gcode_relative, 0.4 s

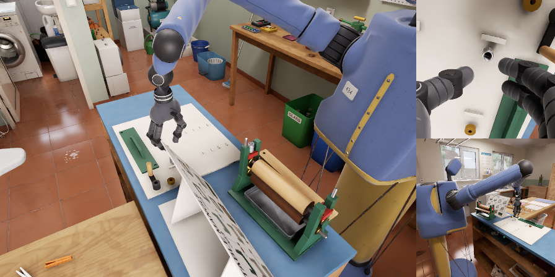R 767 -179 988, -1 -1 -100, 91 41 -1, 32, tips 0 -26 177, 15 25 178, -15 32 178. Base. Camera 831 580 1595, -21 -75 -62, -96 27 0

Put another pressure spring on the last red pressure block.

G91 G1 X0.0 Y0.0 Z0.0 A0.0 B0.0 C0.0 S35.8
M100 (middle) 0.0 5.5 0.0
